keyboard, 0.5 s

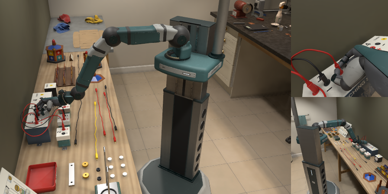R -556 838 1245, -54 47 -70, -79 0 61, 2, tips 21 34 106, 18 56 111, 7 45 63. Base. Camera 947, 1 50 86, 100 -1 0

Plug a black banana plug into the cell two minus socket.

> d20 r29 w21 i1 e1 z10 thumb -3 -5 1 index -1 10 -2 middle -1 -2 9
